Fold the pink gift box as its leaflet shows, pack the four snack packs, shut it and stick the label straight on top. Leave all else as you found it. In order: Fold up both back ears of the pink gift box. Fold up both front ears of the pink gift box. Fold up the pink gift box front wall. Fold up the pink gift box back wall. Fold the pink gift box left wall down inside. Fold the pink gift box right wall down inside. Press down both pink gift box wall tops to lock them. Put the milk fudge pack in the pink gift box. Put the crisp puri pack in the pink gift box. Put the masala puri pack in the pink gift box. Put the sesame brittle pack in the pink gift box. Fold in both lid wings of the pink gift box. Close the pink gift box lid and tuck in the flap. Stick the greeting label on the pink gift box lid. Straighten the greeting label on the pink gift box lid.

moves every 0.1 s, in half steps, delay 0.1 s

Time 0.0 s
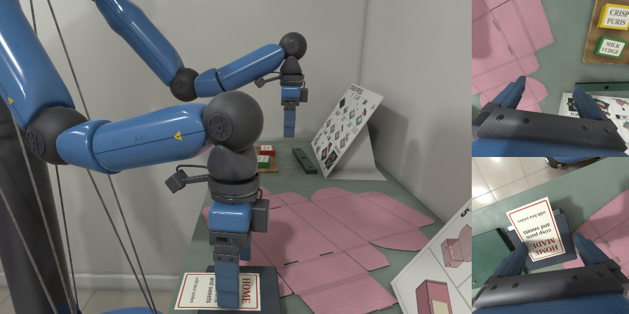C518 R503582350500600500519500598094e431535383 L543559482500600500519500598094e468526497

hold
R500494500 L500494500
R500480500e500482500 L500478500e500482500
R498464501e500464500 L500462500e500464500
R498454501e500456500 L500454500e500456500
R498456501e500458500 L498458501e500458500
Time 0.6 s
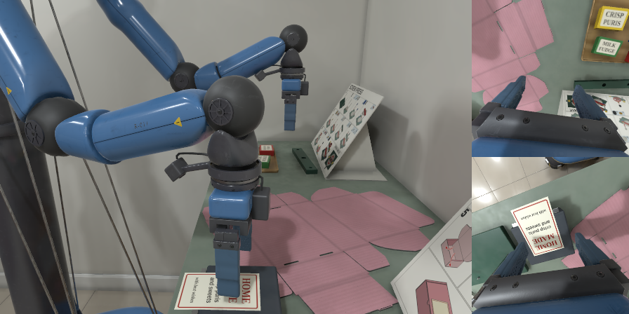C518 R503576350500600500519500598094e431531383 L543554482500600500519500598094e469522497

R500466500e500460500 L498466501e498462501
R500484500e498476501 L498484501e498478501
hold
hold
hold
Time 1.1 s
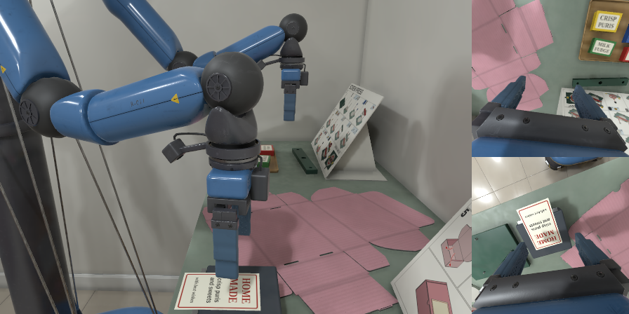C518 R503571350500600500519500598094e431524383 L543548482500600500519500598094e468514497

hold
hold
B503498502
L500498500 B509494507
B516488514
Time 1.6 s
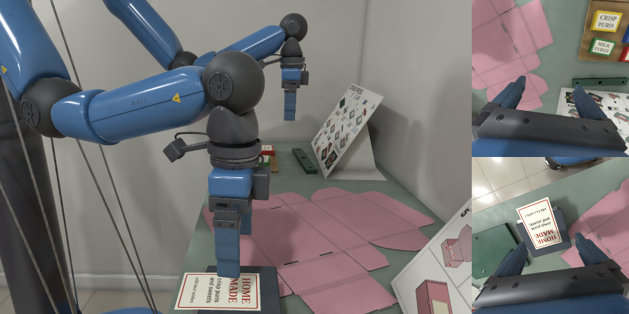C518 R504570350500600500519500598094e432524383 L543548483500600500519500598094e468515497

B522484518
B526481521
B528480523
B527480523
B524482520
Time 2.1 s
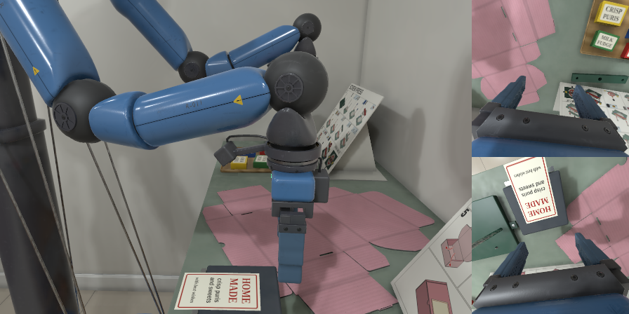C518 R524571348500600500511500599094e447524376 L553548483500600500511500599094e476515492

B519486517
B514490512
B507495506
hold
hold
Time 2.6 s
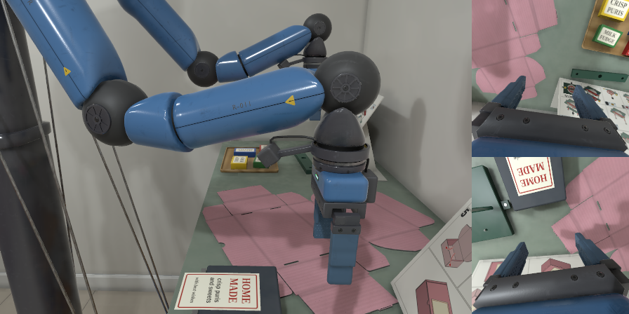C518 R536571347500600500506500600094e460524371 L559548483500600500507500600094e482514488

hold
hold
hold
hold
R509518523500492500460 L483522484500494500460
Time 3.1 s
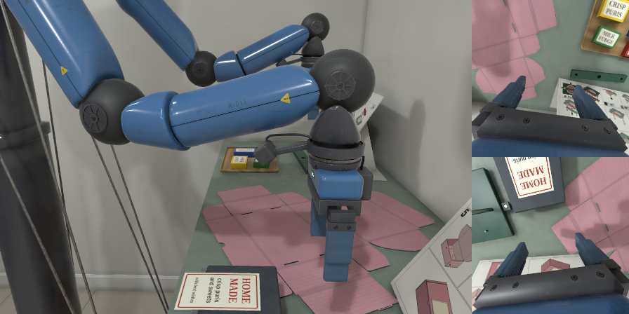C518 R535570348500600500507500600094e459524371 L558548484500600500507500600094e482515489

R516532550500482500460 L461544469500488500460
R518540568500476500460 L446558462500484500460
R519544574500474500500 L441562458500482500500
R522550578500474500500 L441566456500482500460
R526550577500474498460 L443566454500482500460
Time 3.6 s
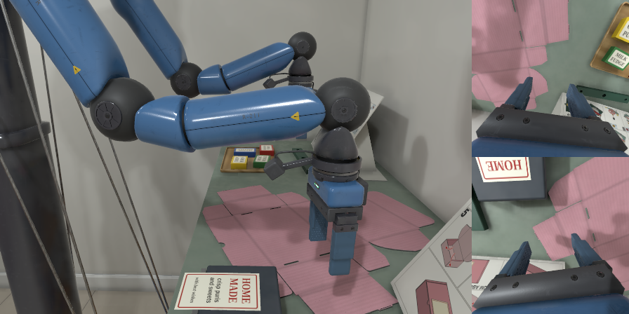C518 R539581363499600500487500599073e461524376 L546562474500600500494500600061e471522486

R525548573502474498460 L443568454500482500460
R522542565502476500460 L443568454498484500460
R516532552500480500460 L443566454498484500500
R510522537500488498460 L443564456500482500500
R505510518500494498460 L443562456500482500500
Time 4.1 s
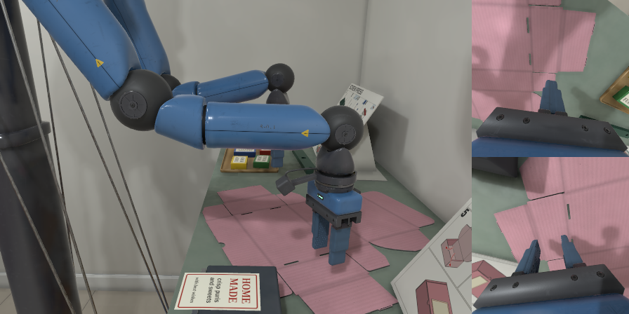C518 R545592380499600500467500594036e466521383 L530580462500600500477500597000e455529484

R501502504500498500471 L447558459500484500500
L461546467498488500500
L472532478498492500500
R500500500 L486516488500496500500
L495504497500498500500
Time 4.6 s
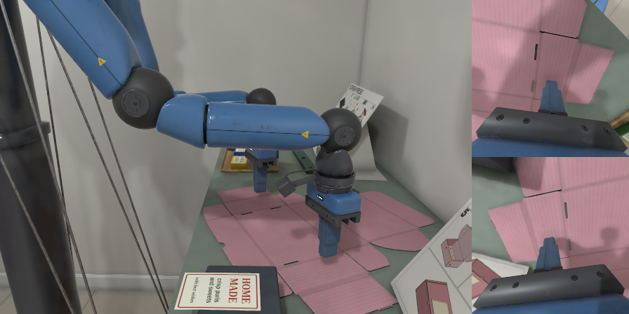C518 R546593382500600500465500594000e467520384 L519593453500600500466500594000e446532484

hold
hold
hold
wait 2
R498518500 L498518502
R496534501502500500500 L496536503
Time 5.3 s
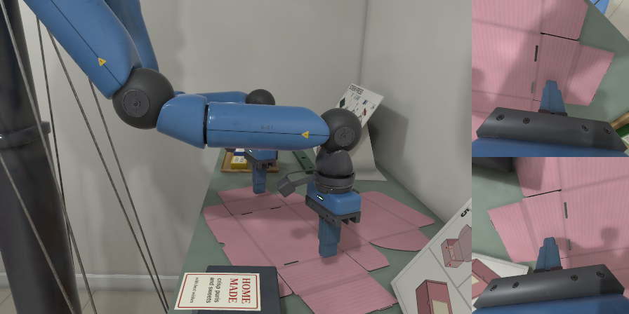C518 R546593382500600500465500594000e467520384 L519593453500600500465500594000e445532484

R496536501 L496538503
R498528500 L498528500
R498520500 L498520500
R500514502 L500514500
R499508504 L501508504
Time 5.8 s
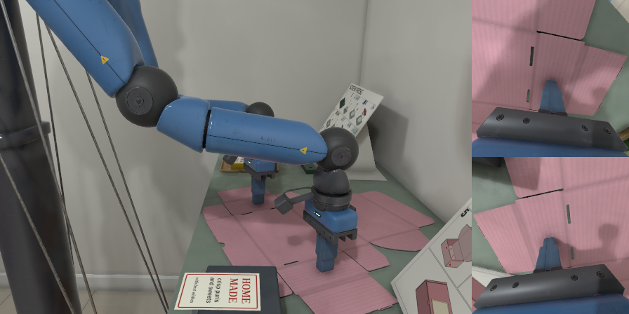C518 R545602382500600500465500594000e468519383 L519602453500600500465500594000e445532484

R499508510 L502508512500502500500
R497508523500502502500 L504508526500504500500
R495508533500506500500 L508508537500506500500
R488508542500508500500 L511508549500508500500
R481508547502512502500 L515508556502512500500
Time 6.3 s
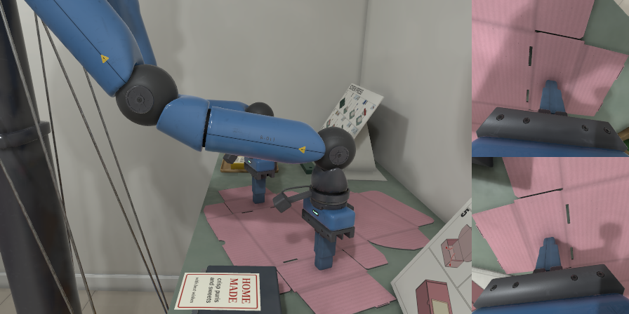C518 R545602385500600500467500594000e468519385 L519602457500600499468501595000e445532485

R476508544502516502500 L519508556502516500500
R471508539500518500500 L520508552502518500500
R466508529500520500500 L520508541502520500500
R460508518502522502500 L521508531502522500500
R459508508502522502500 L521508519502522500500
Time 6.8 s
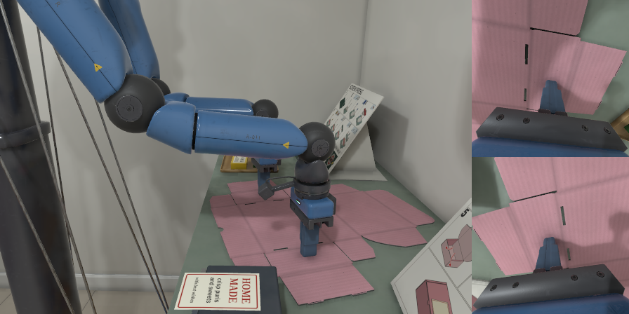C518 R539602395501600500481500598000e461524388 L524602469500600499482501598000e447532487

R458508500500520502500 L519508507500522500500
R456508492500520502500 L520508497500520500500
R460508488500520502500 L519508489500518500500
R465508485500516502500 L516508485500516500500
R472508486501512504500 L512508484500514500500
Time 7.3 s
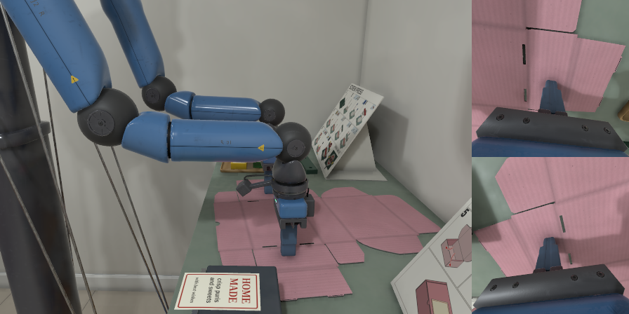C518 R529601394501600500500500600000e450529387 L528602470500600500500500600000e451531487

R482508490501508504500 L508508489
R491506493 L505506491
R493498495 L503498493
R499488494 L505488495
R524478484500498500500 L526478508500504500500
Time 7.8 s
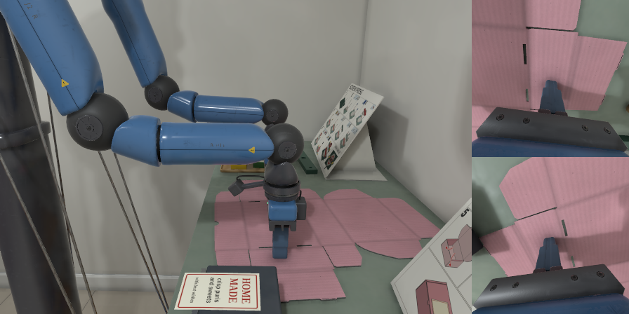C518 R525601392500600501507499600000e446531387 L530601469500600500506500600000e453530486

R544474473500494500500 L548474521500506500500
R559472463500494500500 L563472531500506500500
R568472457498494500500 L574472535500508500500
R571470459498492500500 L574472533500508500500
R563472462500492500500 L567472530500506500500
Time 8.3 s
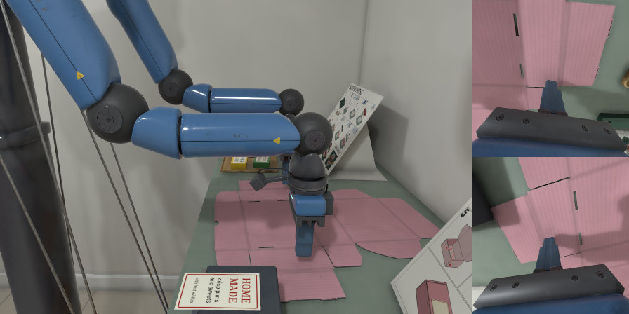C518 R537595384500600500502500600000e458526384 L543595474500600500511500599000e465525486

R546478469 L550478523500504500500
R529484479500498500500 L533484515500504498500
R515492490 L515492508
L505496503
hold
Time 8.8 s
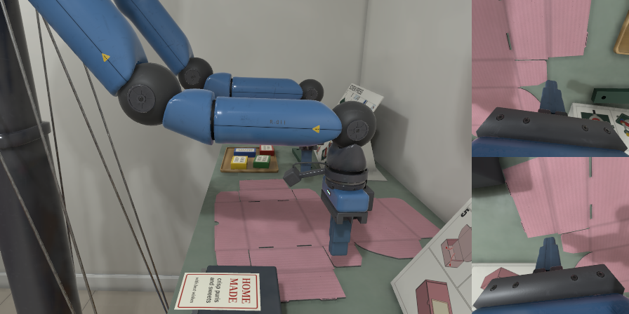C518 R549590377499600501498499600000e470518382 L556590480500600499515501599000e477519487

hold
hold
hold
hold
hold
R498498500
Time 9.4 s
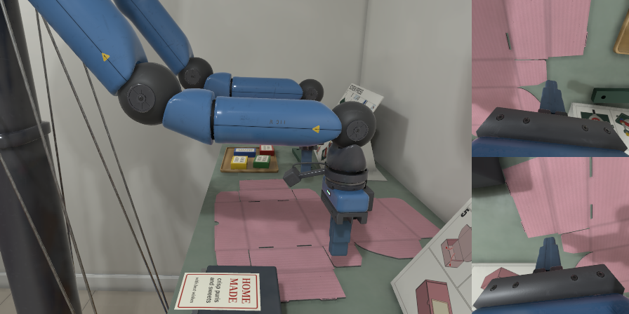C518 R549590377500600500498500600000e470518382 L556590480500600500515500599000e477519487

hold
hold
hold
R482510499500498500500 L464508505500490500500
R463522495500496500500 L429516513500480500500
R457534494500496498500 L409524516500474500500
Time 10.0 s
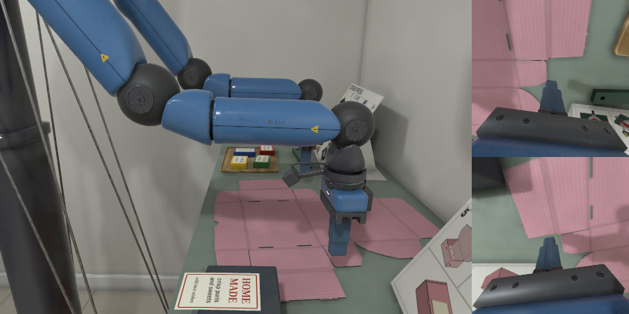C518 R547591377500600500497500600000e468519382 L553590480500600500513500599000e473521488

R463538495500496498500 L411528515500474500500
R477538497 L439538511500484500500
R494532499 L473544506500494500500
R502526500 L494538501500498502500
R504520501 L502526500
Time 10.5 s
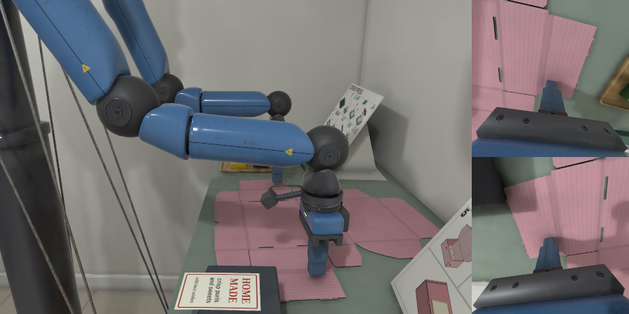C518 R539600376500600500495500600000e462523382 L535599484501600500495500600000e456530490

R501510504 L502510502
L503508506500502500500
R493508509500504502500 L506508511500504500500
R486508514500506502500 L510508515500506500500
R478508515500508502500 L512510514500508500500
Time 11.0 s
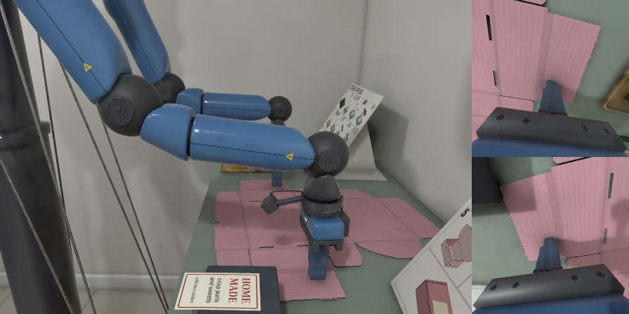C518 R540602376501600500496500600000e462523382 L535602484500600499496501600000e457529490

R471508510500510502500 L514510510502510500500
R468508503502512502500 L515508504502512500500
R467510497502510502500 L514508496500512500500
R473510492500508502500 L511510492500510500500
R479508493500506502500 L509508491500506500500
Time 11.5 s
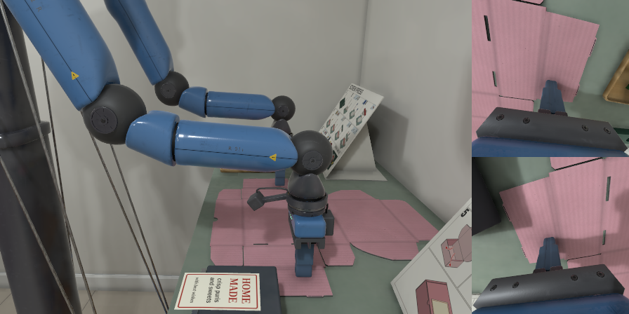C518 R533601378501600501504499600000e455527382 L538602486500600500505500600000e460528490

R485498494500504502500 L507498493
R497486496 L507486493500502500500
R526472500500496502500 L525472492500504500500
R549464505500492500500 L545464491500506500500
R562460507500490500500 L559460489500508500500
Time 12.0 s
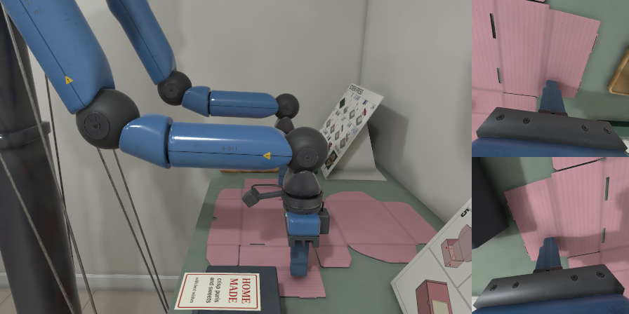C518 R533599377500600501506499600000e454528382 L541599483500600500509500600000e462527489

R566462506500490500500 L561462489500508500500
R557468504500492500500 L549470491500506500500
R539478502500494500500 L535478493500506500500
R518488499 L518488495
L504494497
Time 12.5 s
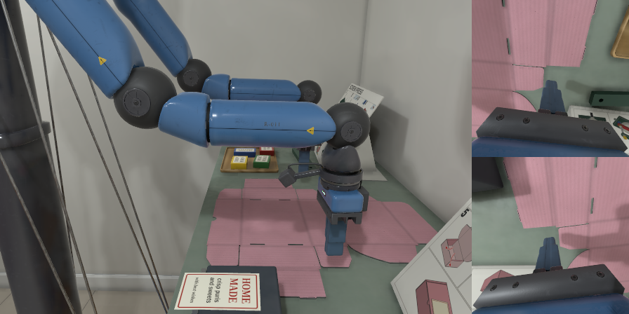C518 R548590378500600501498499600000e469519382 L555590481499600500515500599000e476519488

hold
hold
hold
hold
hold
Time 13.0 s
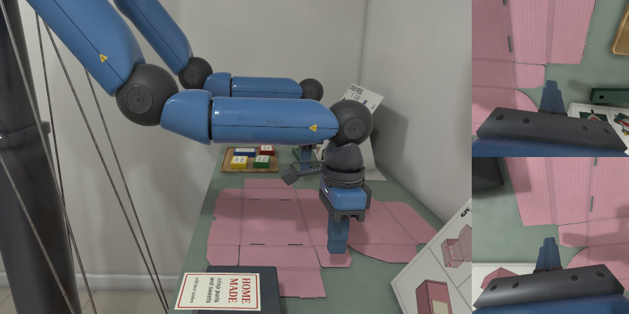C518 R548589378500600501498499600000e469519382 L555589481500600500516500599000e477518488

hold
L496498501
hold
hold
hold
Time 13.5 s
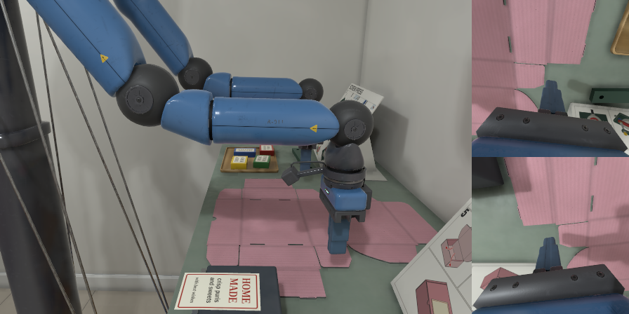C518 R548589378500600501498499600000e469519382 L555589481500600500516500599000e476519488

R505530503500498500500 L500532500500498500500
R509558507 L500560500
R511560508500498500500 L500560500500498500500
R509546509500498500500 L500544500500498498500
R504526512 L499526492
